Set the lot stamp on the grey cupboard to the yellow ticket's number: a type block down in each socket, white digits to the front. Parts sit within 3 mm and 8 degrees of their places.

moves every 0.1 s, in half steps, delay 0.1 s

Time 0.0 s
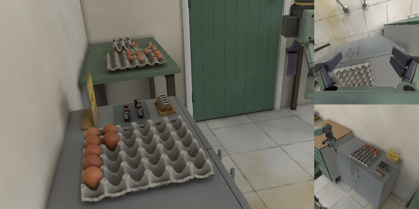C524 R566555378500600500493500400120e642518334

hold
B505498500
B517495500
B533490500
B543486500
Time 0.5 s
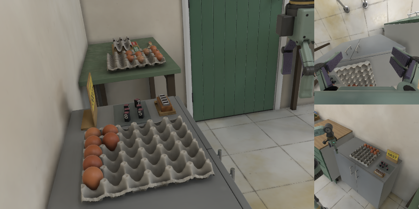C524 R562555379499600500493500400120e639518335

B546485501
B540488501
B527492500
hold
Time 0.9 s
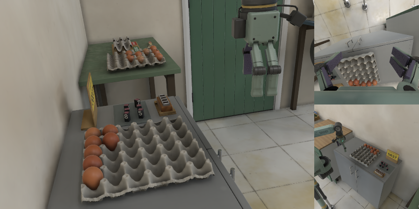C524 R545555386500600500493500400120e621518342

hold
hold
hold
hold
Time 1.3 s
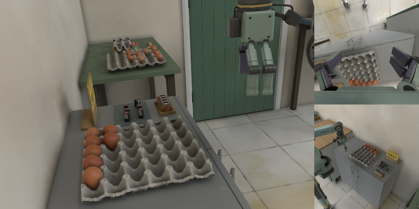C524 R543555386500600500493500400120e618518343

hold
hold
hold
R489500509500494500460
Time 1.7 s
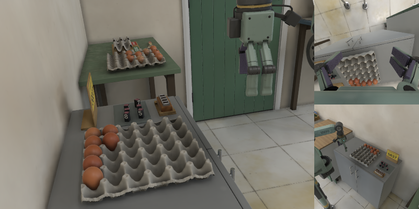C524 R543555386500600500493500400120e619518343

R477500523500488500460
R455500542500476500460e433488503
R434500561500466500460e397500500
R420500576500462500460e373504507
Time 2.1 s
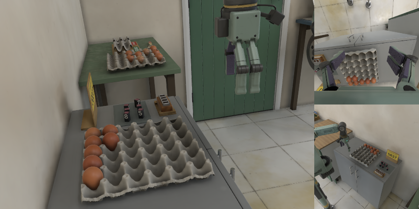C524 R536555393500600500507500400105e612515344

R414500581500460500460e371498520
R412502585500458503460e384478538
R411504586500458503460e388480548
R413510582500458503460e390494551
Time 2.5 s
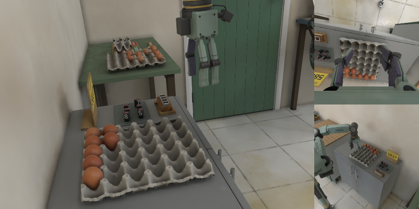C524 R518555411501600500536499407069e584513349

R408518583501456502460e387512554
R410528585501458502468e391520558
R411534584500460503500e405512565
R410538585500458503500
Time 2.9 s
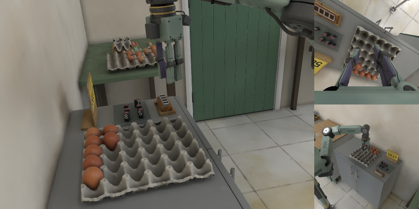C524 R499560429501600500563499422033e561514361

R410538585500456503500
R408538586500456503500
R411538584501458504500
R414538581503458503500
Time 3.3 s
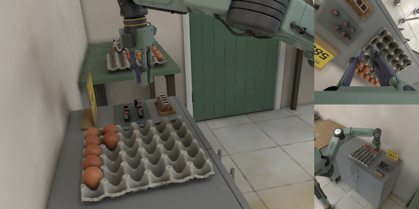C524 R480568448501600499584499447023e542516380

R420538573501462502500
R437538555500470503500
R456538538500478503500
R478536517500486503500
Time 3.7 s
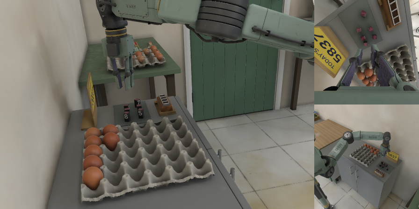C524 R465576463501600499595499470023e531521399

R491532505
R497526500
R499516498
hold
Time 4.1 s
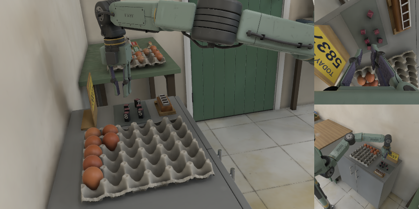C524 R463582464500600499596500474023e528525402

hold
hold
R503512495
R505524490
R505544485
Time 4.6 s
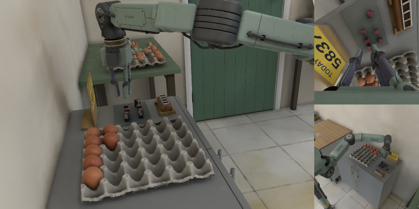C524 R463583464500600500596500474023e528525401

R507556483500498500500
R505550488
R503534495
R502518499
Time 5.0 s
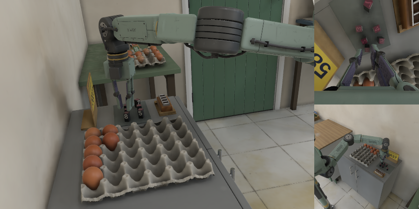C524 R465593461500600500597500474023e529529397

R502510499
R500510500
R500514500
R500512500
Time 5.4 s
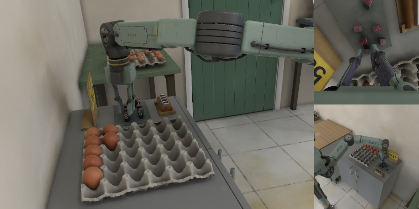C524 R465596461500600500597500474023e528531397

R500508500
hold
hold
R500500500500500500490
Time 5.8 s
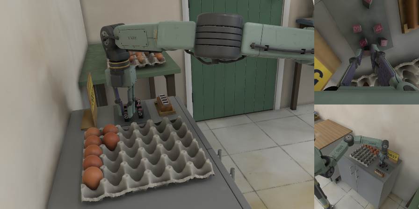C524 R465599461500600500597500474023e528532396

hold
hold
hold
hold
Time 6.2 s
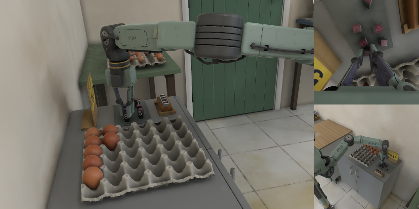C524 R465599461500600499597500474016e528532396

hold
R500484500500500500497
R501466502500498500497
R503448503500486500500
R507444505500468500500
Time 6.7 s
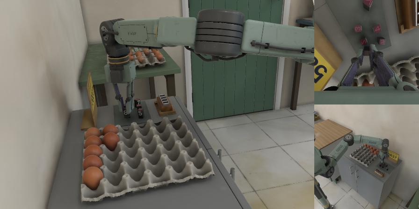C524 R465594461500600500597500476016e529530397

R519458513500446500500
R533480519500426500500
R547496526500414500500e511488488
R552500529500412500500e509490489
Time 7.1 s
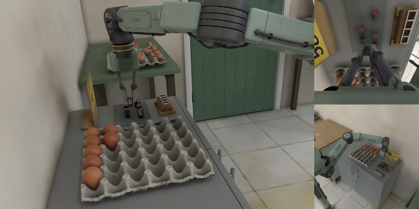C524 R470587464500600500598500520016e530524397

R556502531500410500500e504504489
R556500531500410500500e502504490
R555500532502412499500e502500496
R556500533502410499500e500502497
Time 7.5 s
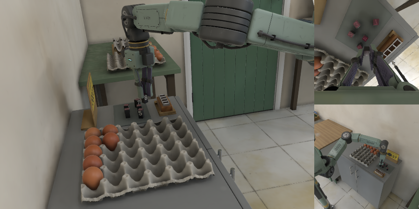C524 R481587469499600499571501570016e532523395

R556500533500410500500e500498503
R550500530500414500500e497506503
R544500525502424499500e497506503
R534502518502440499500e500498503
